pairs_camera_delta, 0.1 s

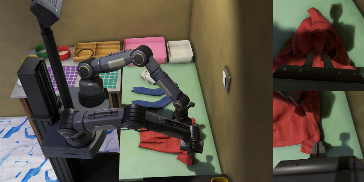R 283 323 1582, 11 54 83, 97 12 -21, 3. L 256 225 1714, 11 75 65, 60 46 -65, 28. Base. Camera 1368, -6 -73 -68

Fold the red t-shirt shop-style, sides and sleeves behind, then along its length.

R: position x=+0 y=+0 z=+0 rotation rx=+0.0 ry=+0.0 rz=-0.1 grip=-3 | L: position x=-1 y=+0 z=+2 rotation rx=+0.0 ry=+0.0 rz=+0.0 grip=-10 | base forward=+0 left=+0 turn_left=+0.0
